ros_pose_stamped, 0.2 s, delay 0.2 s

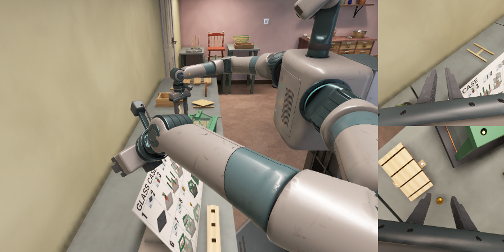R 549 -450 111, -5 5 -100, 71 70 0, 52. L 637 293 347, 63 -44 -64, -57 -82 0, 22. Base. Camera 414 752 724, 7 -87 -49, -100 -6 -4
right_pose: {position: {x: 0.5494, y: -0.4503, z: 0.1112}, orientation: {x: -0.387, y: -0.921, z: -0.015, w: 0.035}}
right_gripper: {position: 0.0520}
left_pose: {position: {x: 0.6369, y: 0.2930, z: 0.3468}, orientation: {x: 0.865, y: -0.270, z: 0.403, w: 0.126}}
left_gripper: {position: 0.0222}
base: {forward: 0.0000, left: 0.0000, turn_left: 0.000}

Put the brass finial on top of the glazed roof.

right_pose: {position: {x: 0.5710, y: -0.4703, z: 0.0650}, orientation: {x: -0.335, y: -0.942, z: -0.003, w: 0.000}}
left_pose: {position: {x: 0.6371, y: 0.2931, z: 0.3467}, orientation: {x: 0.865, y: -0.270, z: 0.403, w: 0.127}}
base: {forward: -0.0001, left: -0.0002, turn_left: 0.000}
